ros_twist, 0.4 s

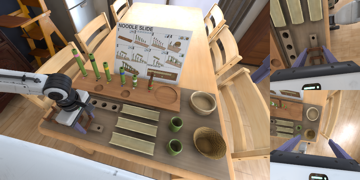R 409 -285 1074, 0 0 -100, 0 -100 0, 128. L 300 280 759, 0 0 -100, -100 2 0, 65. Base. Head 14 52. Camera 143 18 1279, 60 15 -79, 24 -97 0

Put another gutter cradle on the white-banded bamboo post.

right_twist: {linear: {x: 0.000, y: 0.000, z: 0.000}, angular: {x: 0.00, y: 0.00, z: 0.00}}
right_gripper: {position: 0.128}
left_twist: {linear: {x: 0.107, y: -0.058, z: 0.100}, angular: {x: 0.00, y: 0.00, z: 0.00}}
left_gripper: {position: 0.055}
cmd_vel: {linear: {x: 0.000, y: 0.000}, angular: {z: 0.000}}
head: {pan: 0.00, tilt: 0.00}
